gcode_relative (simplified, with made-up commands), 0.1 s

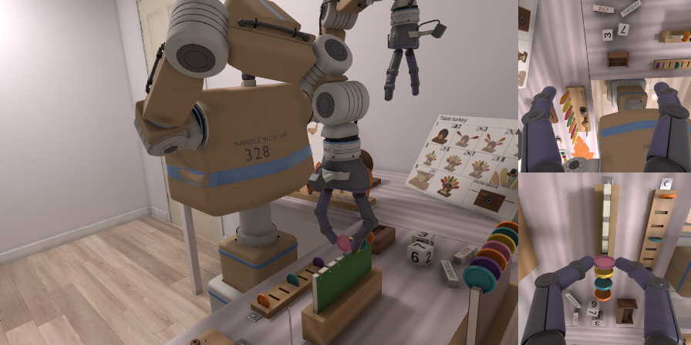R 420 -171 154, 0 1 -100, -100 0 0, 27, tips 0 -22 146, 0 21 146. L 371 173 384, 0 0 -100, 0 -100 0, 126, tips 0 75 146, 0 -74 147. Base. Camera 718 -642 424, -71 66 -25, 70 71 -8

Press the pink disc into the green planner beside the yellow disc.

T1 G91 G1 X0.2 Y0.1 Z-3.1 A0.0 B0.0 C0.0 S11.8
T2 G91 G1 X0.1 Y-0.6 Z0.1
